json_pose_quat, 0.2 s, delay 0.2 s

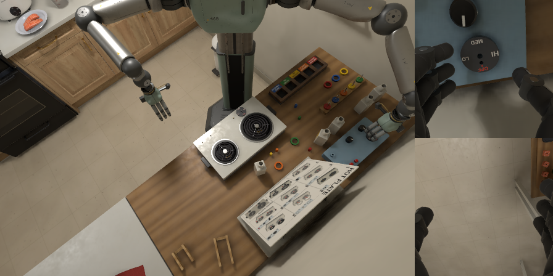R 388 -341 183, 0 0 -100, 78 62 0, 115, tips 0 -67 145, 23 66 147, 0 66 147, -23 66 147. L 413 708 95, -1 1 -100, -49 87 1, 64, tips 0 41 145, 23 -40 147, 0 -40 147, -23 -40 147. Base. Camera 964 122 1204, -38 -17 -91, -13 98 -13
{"right": {"position": [0.388, -0.341, 0.183], "rotation": [0.001, 0.434, 0.901, 0.000], "gripper": 0.115, "thumb": [0.000, -0.067, 0.145], "index": [0.023, 0.066, 0.147], "middle": [0.000, 0.066, 0.147], "ring": [-0.023, 0.066, 0.147]}, "left": {"position": [0.413, 0.708, 0.095], "rotation": [0.004, 0.255, -0.967, -0.005], "gripper": 0.064, "thumb": [0.000, 0.041, 0.145], "index": [0.023, -0.040, 0.147], "middle": [0.000, -0.040, 0.147], "ring": [-0.023, -0.040, 0.147]}, "base": [0.000, 0.000, 0.000]}

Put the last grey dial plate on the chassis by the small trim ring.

{"right": {"index": [0.023, 0.065, 0.147], "ring": [-0.023, 0.065, 0.147]}, "left": {"position": [0.414, 0.707, 0.093], "gripper": 0.063, "ring": [-0.023, -0.040, 0.146]}, "base": [0.000, 0.000, -0.001]}
